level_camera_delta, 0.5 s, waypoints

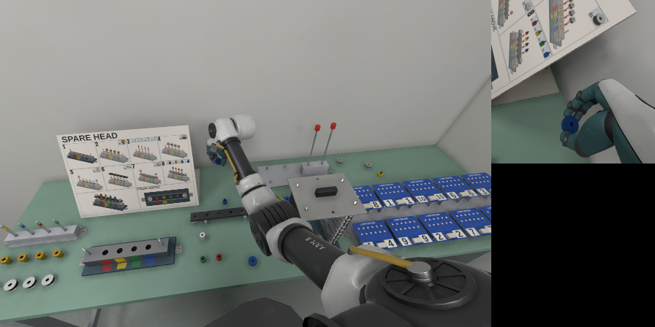R -101 594 597, 0 100 0, -77 0 64, 20, tips 15 27 124, 24 61 126, 6 63 125, -10 41 57, -22 41 52. Base. Head -28 45. Camera 713, 0 71 70, 100 0 0

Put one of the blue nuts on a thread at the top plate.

R522400504500462500485t501516496i499493498m500492497r499502498l500501499
